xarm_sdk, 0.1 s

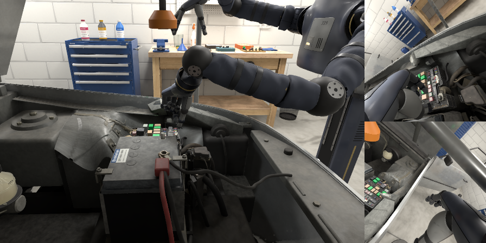R 601 -49 1134, 0 0 -100, 100 0 0, 96, tips 15 -12 123, 21 106 124, 4 106 125, -13 107 122, -28 104 102. L 654 249 891, 14 4 -99, -29 96 0, 11, tips 15 -29 125, 15 -65 125, 6 -44 74, -10 -40 66, -21 -39 60. Camera 674 879 1173, -5 -91 -41, -100 5 1
right.set_servo_cartesian([600.6, -48.6, 1134.4, -179.9, 0.0, 90.0])
right.set_gripper_position(850)
right.move_thumb(14.9, -12.0, 123.1)
right.move_index(21.1, 105.6, 124.2)
right.move_middle(3.9, 106.3, 125.3)
right.move_ring(-12.6, 106.7, 121.6)
right.move_little(-28.2, 104.3, 102.2)
left.set_servo_cartesian([653.6, 248.8, 891.2, 179.8, 8.3, -163.4])
left.set_gripper_position(96)
left.move_thumb(14.8, -28.7, 124.7)
left.move_index(15.2, -65.3, 125.1)
left.move_middle(6.2, -43.8, 74.0)
left.move_ring(-9.6, -40.2, 65.7)
left.move_little(-21.3, -39.0, 59.7)

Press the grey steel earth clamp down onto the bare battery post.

right.set_servo_cartesian([600.2, -49.0, 1134.0, -179.9, 0.0, 90.0])
left.set_servo_cartesian([650.6, 287.2, 897.2, 179.9, 8.3, -147.7])
left.move_thumb(14.6, -28.3, 124.2)
left.move_index(15.0, -65.1, 125.7)
left.move_middle(6.3, -43.8, 74.0)
left.move_little(-21.4, -39.0, 59.0)
